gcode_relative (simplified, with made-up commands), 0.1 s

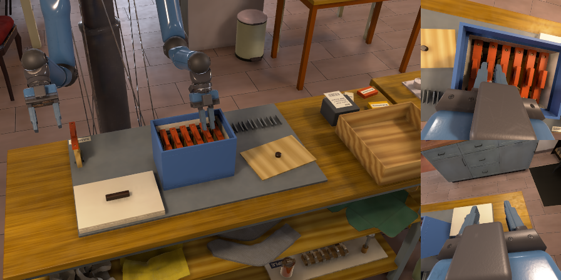R 546 -430 330, 82 -19 -54, -22 -98 0, 58. L 664 76 198, 49 -13 -86, -26 -97 0, 19. Base. Camera 1709 -607 1200, -63 42 -65, 54 84 2

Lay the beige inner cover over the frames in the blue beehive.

T2 G91 G1 X1.3 Y3.5 Z15.0 A0.0 B0.0 C0.4 S39.6
